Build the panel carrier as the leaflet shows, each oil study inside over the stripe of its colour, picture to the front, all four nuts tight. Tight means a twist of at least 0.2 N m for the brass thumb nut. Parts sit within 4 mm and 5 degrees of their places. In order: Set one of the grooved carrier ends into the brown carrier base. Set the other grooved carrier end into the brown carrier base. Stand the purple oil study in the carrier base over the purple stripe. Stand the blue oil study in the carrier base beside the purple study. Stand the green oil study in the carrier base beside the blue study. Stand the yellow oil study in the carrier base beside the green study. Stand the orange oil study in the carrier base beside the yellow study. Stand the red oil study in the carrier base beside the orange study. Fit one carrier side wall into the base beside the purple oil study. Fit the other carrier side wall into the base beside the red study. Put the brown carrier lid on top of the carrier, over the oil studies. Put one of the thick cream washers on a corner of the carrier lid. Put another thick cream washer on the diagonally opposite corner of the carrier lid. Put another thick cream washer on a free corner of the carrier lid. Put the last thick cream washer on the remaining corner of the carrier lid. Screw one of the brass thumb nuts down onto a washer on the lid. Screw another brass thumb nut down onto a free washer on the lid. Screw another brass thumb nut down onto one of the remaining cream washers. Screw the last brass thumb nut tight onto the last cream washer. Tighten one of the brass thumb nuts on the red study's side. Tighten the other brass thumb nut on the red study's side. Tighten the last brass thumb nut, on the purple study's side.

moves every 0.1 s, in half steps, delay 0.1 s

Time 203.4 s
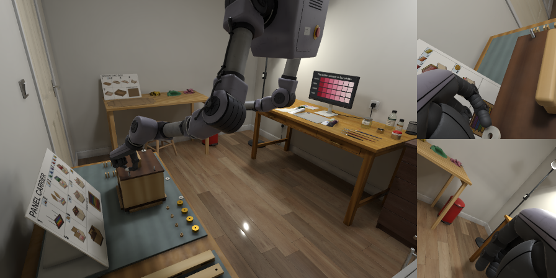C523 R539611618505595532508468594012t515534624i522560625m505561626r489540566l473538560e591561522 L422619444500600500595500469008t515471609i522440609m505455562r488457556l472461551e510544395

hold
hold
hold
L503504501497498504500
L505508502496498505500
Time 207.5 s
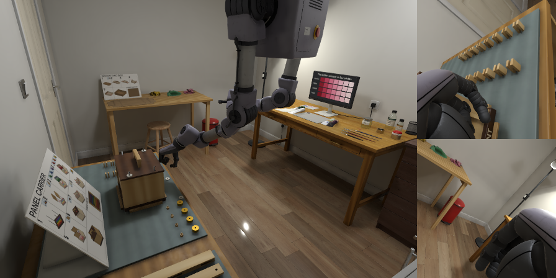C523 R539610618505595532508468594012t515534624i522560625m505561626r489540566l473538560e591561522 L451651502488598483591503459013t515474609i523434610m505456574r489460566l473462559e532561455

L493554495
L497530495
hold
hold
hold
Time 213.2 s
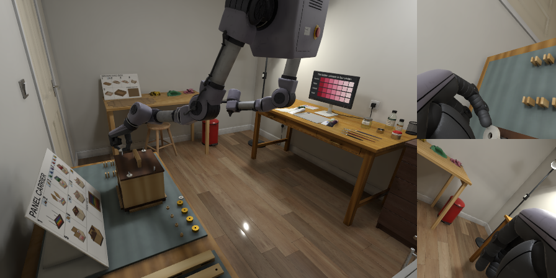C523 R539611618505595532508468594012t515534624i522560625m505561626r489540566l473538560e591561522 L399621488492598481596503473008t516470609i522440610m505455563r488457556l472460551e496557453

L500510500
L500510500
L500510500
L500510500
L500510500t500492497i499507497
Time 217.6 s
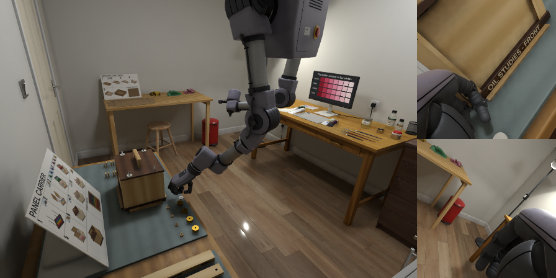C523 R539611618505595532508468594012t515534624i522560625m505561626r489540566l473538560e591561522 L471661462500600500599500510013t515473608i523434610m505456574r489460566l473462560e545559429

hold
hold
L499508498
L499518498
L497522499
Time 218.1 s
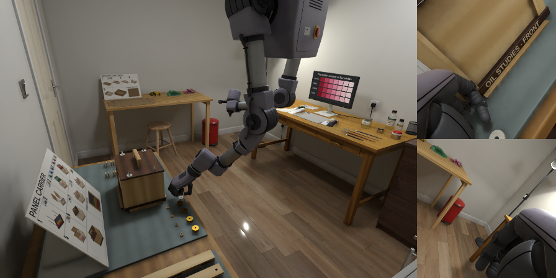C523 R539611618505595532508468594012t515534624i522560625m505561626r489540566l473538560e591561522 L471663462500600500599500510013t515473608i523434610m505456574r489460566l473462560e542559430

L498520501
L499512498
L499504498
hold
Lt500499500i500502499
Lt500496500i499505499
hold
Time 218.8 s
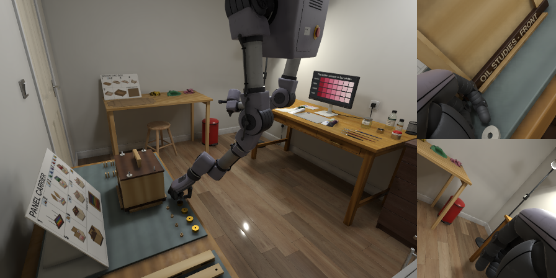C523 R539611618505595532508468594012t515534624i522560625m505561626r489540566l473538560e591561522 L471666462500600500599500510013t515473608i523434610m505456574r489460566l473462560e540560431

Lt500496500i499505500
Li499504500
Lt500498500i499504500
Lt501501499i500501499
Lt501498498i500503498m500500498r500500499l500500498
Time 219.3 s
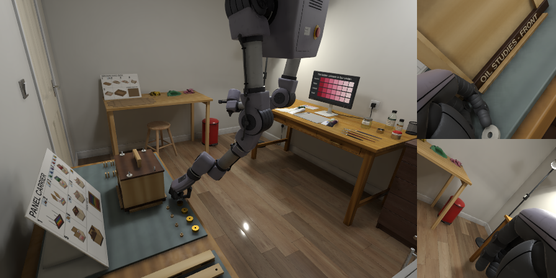C523 R539611618505595532508468594012t515534624i522560625m505561626r489540566l473538560e591561522 L471666462500600500599500510006t515470609i522440610m505456574r489460566l473462560e540560431

Lt501495497i499505497m500500497r500500497
Lm500500497l500500497
Lt501493498i500506498m500500497r500500497
L500496500m500500497r500500497l500500498
L500488500i499507497m500500497l500500498
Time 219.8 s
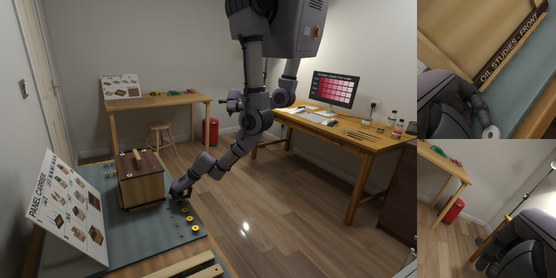C523 R539611618505595532508468594012t515534624i522560625m505561626r489540566l473538560e591561522 L471666462500600500599500510006t515470608i522441609m505456571r489460563l473462557e540560431

L500468500m500500497r500500497l500500498
L500446500
L502422499t501493497m500500497r500499497l500499498
L502406499
L500398500m500500497r500499498l500499498
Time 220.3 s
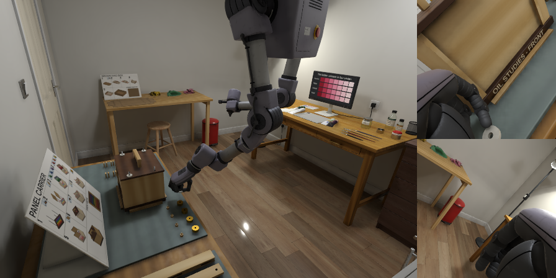C523 R539611618505595532508468594012t515534624i522560625m505561626r489540566l473538560e591561522 L471654462500600500599500510006t515470608i522441610m505456567r489460559l473462554e548557427

L497396499
L486400496
L468404492m500499499r500499499l500499499
L441424485
L422446479
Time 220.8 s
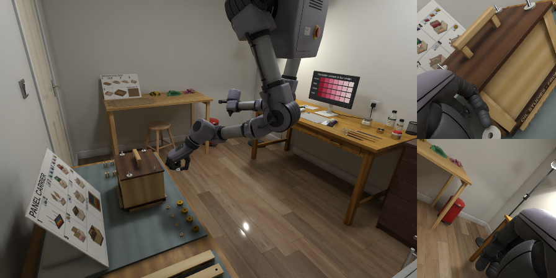C523 R539611618505595532508468594012t515534624i522560625m505561626r489540566l473538560e591561522 L466625460500600501599500510007t515470608i522441610m505456563r488458556l472461552e554553419

L414464477
L418476477
L437486482
L459496488
L481504495
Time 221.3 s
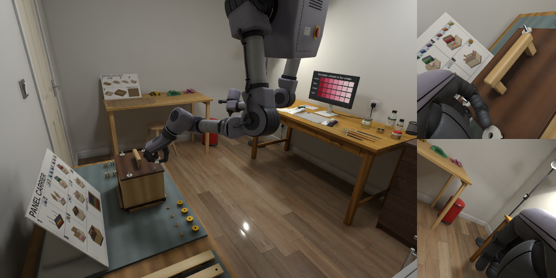C523 R538611618505595532508468594012t515534624i522560625m505561626r489540566l473538560e591561522 L447617455500600500599500510007t515470608i522441610m505455563r488458556l472460552e537554411

L495510498
L501510502
L501506502
L500504500
hold
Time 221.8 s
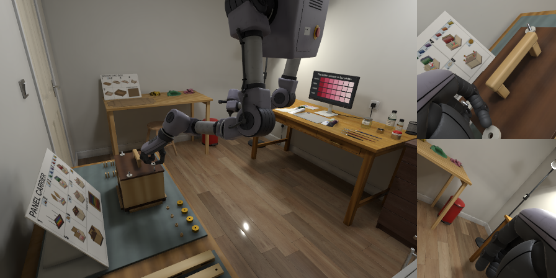C523 R539611618505595532508468594012t515534624i522560625m505561626r489540566l473538560e591561522 L445619455500600500599500510007t515470608i522441610m505455563r488458556l472460552e535555411

hold
hold
L502502499499500503500
L502506499498500505500
L502510499498500505500
L502512499
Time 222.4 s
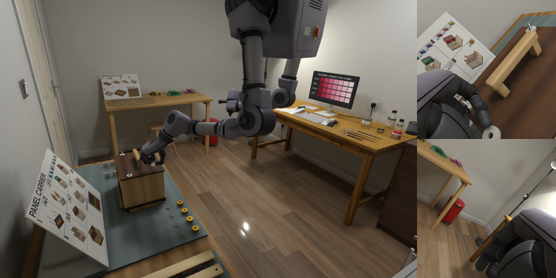C523 R539611618505595532508468594012t515534624i522560625m505561626r489540566l473538560e591561522 L445620454498600500599502510007t515470608i522441610m505455563r488458556l472460552e536555411

L500510500501500502500
L500510500
L500512500
L500510500
L500510500
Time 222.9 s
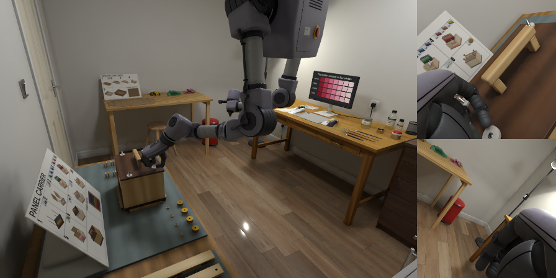C523 R539611618505595532508468594012t515534624i522560625m505561626r489540566l473538560e591561522 L445623454496600500599504510007t515470608i522441610m505455563r488458556l472460552e537555412

L500510500
L500510500
L500510500
L500508500
L500504500
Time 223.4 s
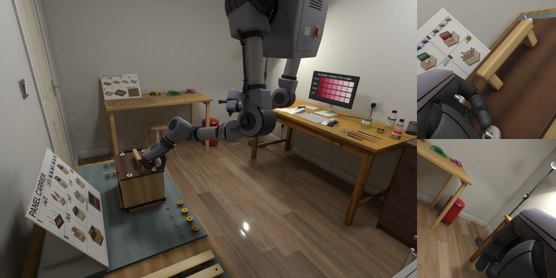C523 R539611618505595532508468594012t515534624i522560625m505561626r489540566l473538560e591561522 L445626454496600500599504510007t515470608i522441610m505455563r488458556l472460552e536556413

hold
hold
Lt501497499i500504498
L500498500t500501500i500501500
Li500499500
L500494500t500501500
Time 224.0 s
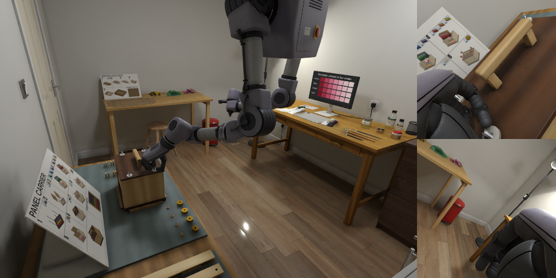C523 R539611618505595532508468594012t515534624i522560625m505561626r489540566l473538560e591561522 L445626455496600500599504510007t515470608i522441610m505455563r488458556l472460552e536556413

L500476500t500501500i500497500m500500501
L500458500t500504500i500494500m500501505r500501505l500501504
L500454500t500503500m500500506r500503506
L500460500m500500506r500502508l500501505
L500478500m500500506l500501504
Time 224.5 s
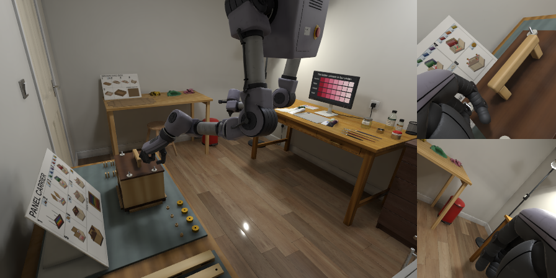C523 R539611618505595532508468594012t515534624i522560625m505561626r489540566l473538560e591561522 L445616455496600500599504510013t515474608i523435610m505456569r489460562l473461556e537554410

Lt501500500m500501505r500500504l500501504
hold
hold
Lt500500501i500498502m500500501
Lt499506508i501490510m500499512
Lt499519515i502476516m500490532
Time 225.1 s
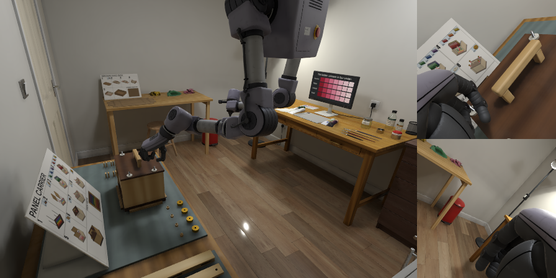C523 R539611618505595532508468594012t515534624i522560625m505561626r489540566l473538560e591561522 L445615455496600500599504510014t516474609i523433611m505457574r489460566l473462559e537554410

Lt500532514i503468512m500461547
Lt501529507i502473504m500440538
Lt501519500i501486499m500454519
Lt500509498i501494498m500474502
Lt500505499i500497499m500489499
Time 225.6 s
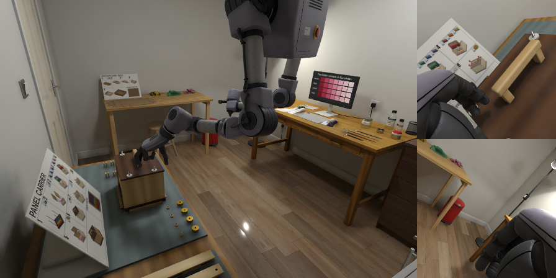C523 R539611618505595532508468594012t515534624i522560625m505561626r489540566l473538560e591561522 L445615455496600500599504510094t515508624i526397625m505402626r489460566l473462559e537554410

hold
hold
hold
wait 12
L508488498t500495501i500503501m500502500
L517482497500498500500t500491501i499509501m500505500
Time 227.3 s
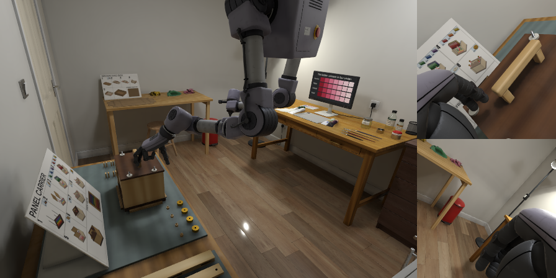C523 R539611618505595532508468594012t515534624i522560625m505561626r489540566l473538560e591561522 L445615455496600500599504510096t515512623i526394624m505394625r489460566l473462559e537554410

L534496495499496498500t500488501i499512501m500509500
L552518494t500489500i499512500m500510500
L566530491502498499500t500489500i499510500m500511500
L570536491502496499500t500489500i499510500m500511500
L567544493501496497500t500489500i499511500m500511500
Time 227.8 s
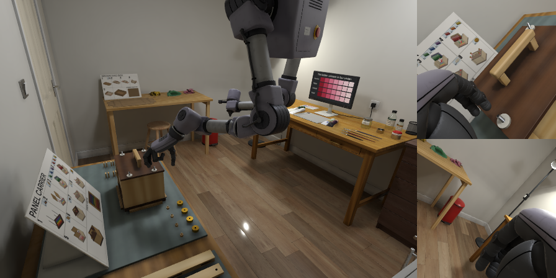C523 R539611618505595532508468594012t515534624i522560625m505561626r489540566l473538560e591561522 L456617453497600500599503513075t515497624i524409625m505406625r489460566l473462559e547552410

L558552493501496497500t500488500i499511500m500511500
L547562494t500488500i499511500m500511500
L534572495500496500500i500505500m500511500
L519578496501496497500t500498500i500505500m500504500
L509578500501496497500t499499500m500504500
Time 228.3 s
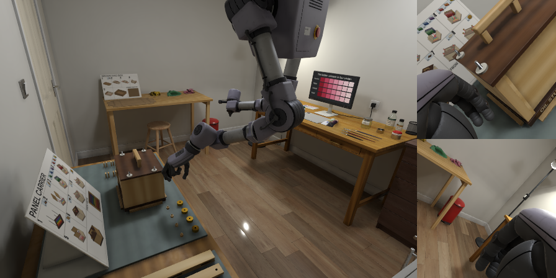C523 R539611618505595532508468594012t515534624i522560625m505561626r489540566l473538560e591561522 L470632451498600499599502516041t516480624i523425625m505423625r489460566l473462559e557550414

L500578500502496499500t500499500m500501500
L500578500502496499500t500494499i500503499m500503499r500499498l500500498
L500566500t500499500i500501500m500501500r500500501l500501500
L500548500499498498500t500498500i500501500r500500501l500501500
L500526500t500502501i500499501m500501501l500500501
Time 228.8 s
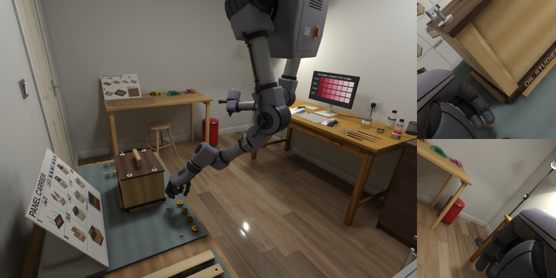C523 R539611618505595532508468594012t515534624i522560625m505561626r489540566l473538560e591561522 L471653451500600500598500520034t515477624i523429625m505427624r489460565l473462558e549555420

hold
Li500499500
hold
L500502500
L500510500
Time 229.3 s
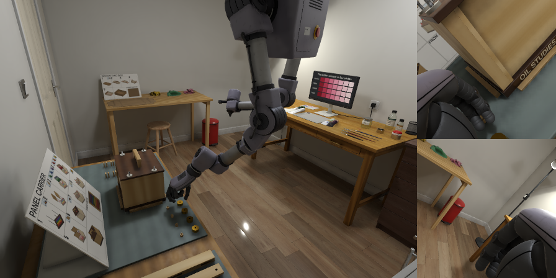C523 R539611618505595532508468594012t515534624i522560625m505561626r489540566l473538560e591561522 L472656451501600500598500520036t515479625i523428625m505428625r489460566l473462559e547556422

L500520500
L499524498501500502500
L499522498
L502514499
hold
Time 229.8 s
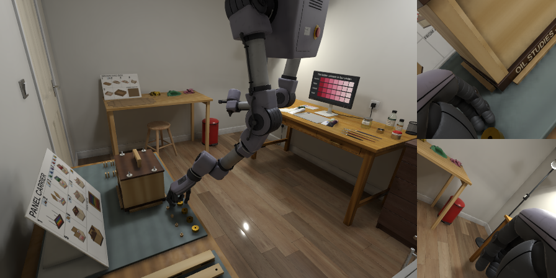C523 R539611618505595532508468594012t515534624i522560625m505561626r489540566l473538560e591561522 L472662451500600500598500520036t515479625i523428625m505428625r489460566l473462559e544558423

hold
Lt500497500i500501500m500502500
Lt500494500i500505500m500505500
Lm500505500
Lt500494500i500505500m500505500
Lt500495500i500505500m500505500
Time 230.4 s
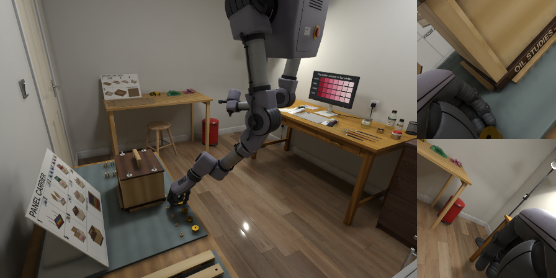C523 R539611618505595532508468594012t515534624i522560625m505561626r489540566l473538560e591561522 L472662451500600500598500520025t515473625i522432625m505433625r489460566l473462559e544558423

Lt500495500i500505500m500505500
Lt500500499i500502500m500505500
Lt500495498m500501499
Lt501489497i500503499m500503498r500500498l500500498
Lt501483495i500506498m500504497r500500497
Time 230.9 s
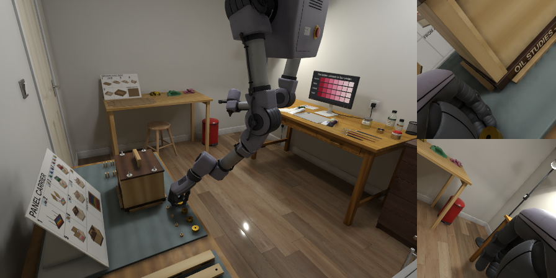C523 R539611618505595532508468594012t515534624i522560625m505561626r489540566l473538560e591561522 L472662451500600500598500520021t515471624i522435626m505436626r489460566l473462559e544558423

Li499507498m500506498l500500497
L497496499t501486496m500507498r500500497
L497488499500498500500i499508498r500500497l500500498
L500466500500492500500m500507497l500500498
L500442500500484500500r500500497l500500498
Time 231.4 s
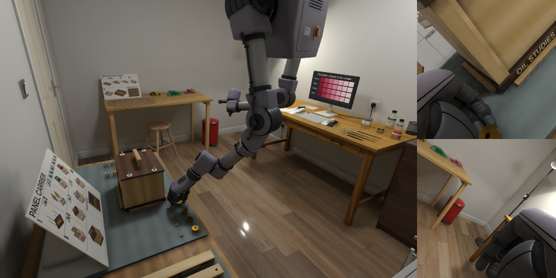C523 R539611618505595532508468594012t515534624i522560625m505561626r489540566l473538560e591561522 L471660451500600500598500522019t515469624i522435625m505436625r489460561l473462556e545557423

L500420500500478500500
L499402503500472500500r500499497l500499498
L494394506499468498500
L487394514497466499500
L475406525498466501500t502487497r500499498l500499498
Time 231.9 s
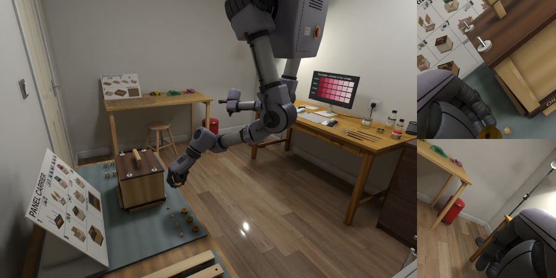C523 R539611618505595532508468594012t515534624i522560625m505561626r489540566l473538560e591561522 L471635452500600501590499545019t515469624i522435625m505436625r488459558l473462553e555554421

L462418539500464500500
L447438552500462500500
L435452564498462501500t502486496r500499499l500499499
L427470570497464499500
L423482575499466498500
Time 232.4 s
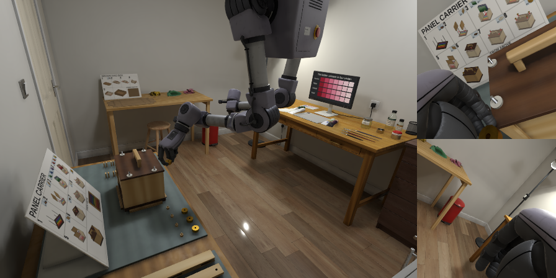C523 R539611618505595532508468594012t515534624i522560625m505561626r489540566l473538560e591561522 L458617465500600500569500572019t515469624i522435625m505436625r488458556l472460551e547559437

L422488578500468500500
L424490577500468500500
L422490578500468500500
L424490574500470500500
L426490573500470500500
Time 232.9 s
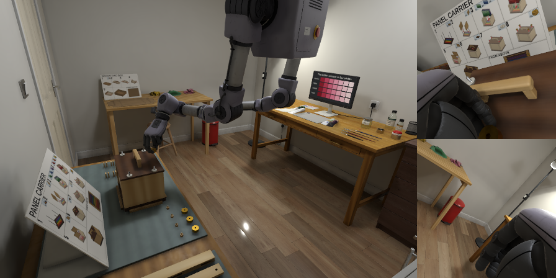C523 R539611618505595532508468594012t515534624i522560625m505561626r489540566l473538560e591561522 L437614486500600500544500590019t515469624i522435625m505436625r488457556l472460551e519560462

L432490567500472500500
L449494552500480500500
L466498533500488500500
L485506515500494500500
L494510506
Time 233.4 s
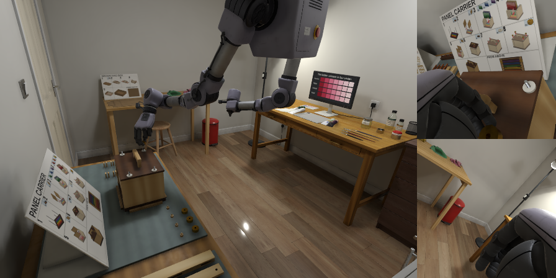C523 R539611618505595532508468594012t515534624i522560625m505561626r489540566l473538560e591561522 L423613500500600500525500597019t515469624i522435625m505436625r488457555l472460551e496549480

L500512500
L500508500501500502500
hold
hold
hold
L500502500
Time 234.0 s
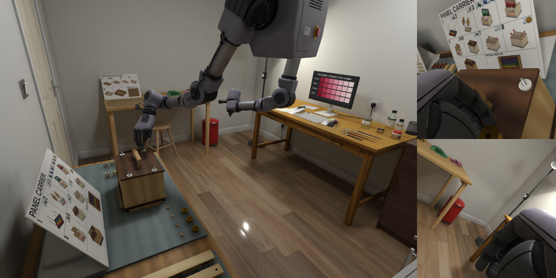C523 R539611618505595532508468594012t515534624i522560625m505561626r489540566l473538560e591561522 L422615500500600500524500597019t515469624i522435625m505436625r488457555l472460551e495548481

L503506501499500503500
L504508503
L504510503
L500508500
L500508500
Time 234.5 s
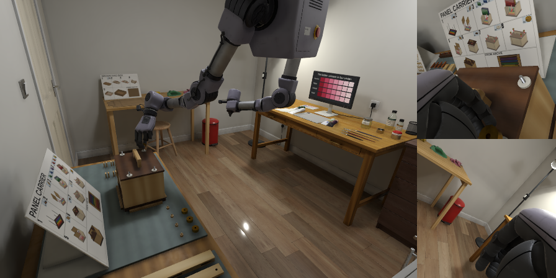C523 R539611618505595532508468594012t515534624i522560625m505561626r489540566l473538560e591561522 L423617501498600500524501597019t515469624i522435625m505436625r488457555l472460551e495548482

L500510500
L500510500501500497500
L499510498
L499510498
L500508500499500498500
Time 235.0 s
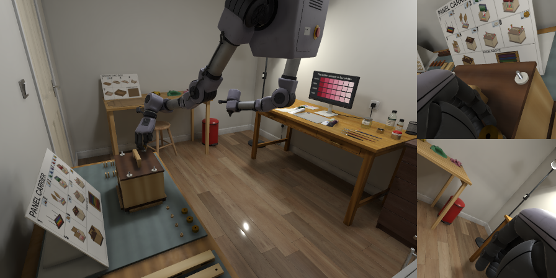C523 R539611618505595532508468594012t515534624i522560625m505561626r489540566l473538560e591561522 L423620501500600500524500597019t515470624i522435625m505437625r488457555l472460551e494547482

Lt502486496m500505499
L500500500500500500500
hold
hold
hold
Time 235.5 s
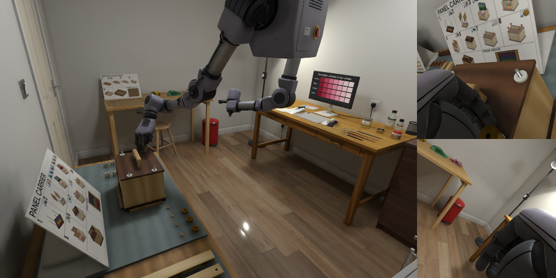C523 R539611618505595532508468594012t515534624i522560625m505561626r489540566l473538560e591561522 L423620501500600500524500597019t515470624i522435625m505437625r488457555l472460551e494546483

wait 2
L499500498500516500500
L501500497500538500500
L502500499502568499500
L502502499502590499500
L502500499501590502500
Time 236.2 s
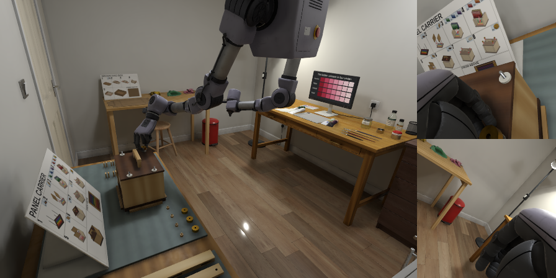C523 R539611618505595532508468594012t515534624i522560625m505561626r489540566l473538560e591561522 L423620501501600500558499581019t516470625i522435625m505437625r488457555l472460551e501552477

L501500497501574502500t501489497i500506498m500503498
L499502498501542502500t500496499i500502499m500501499
L496502497500514500500t499500500i500499500m500499500
L495500496500502500500t499501500
L493500495m500498501
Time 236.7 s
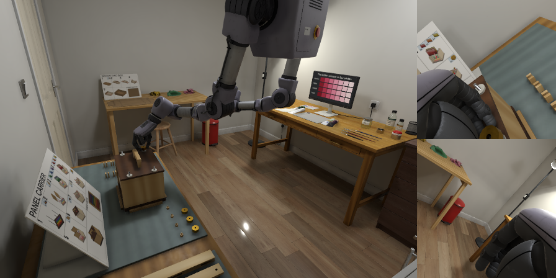C523 R539610618505595532508468594012t515534624i522560625m505561626r489540566l473538560e591561522 L423620500500600500588500548021t516472625i522434625m505437625r488457555l472460551e511558466

L489502492t500499499i500498500m500498500
L485502490t500500499i500497500m500496500
L490502483t500500499i500496500m500495500r500501503l500501502
L497502474i500498500r500502506l500501504
L493502472t499494499r500502508l500501505
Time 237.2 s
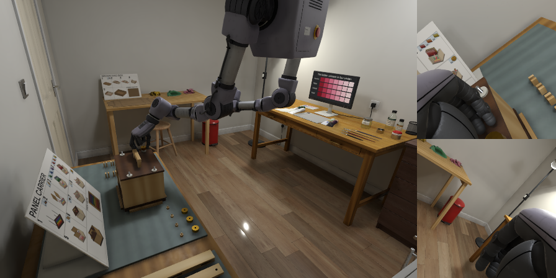C523 R539611618505595532508468594012t515534624i522560625m505561626r489540566l473538560e591561522 L421620497500600500588500548036t516482625i523430625m505431625r488459558l472461552e510559464

L485500477t498491498l500501505
L476500486t499490498r500500504l500501504
L474498494t501490498r500500503l500501504
L473498506t503491499
L478498519
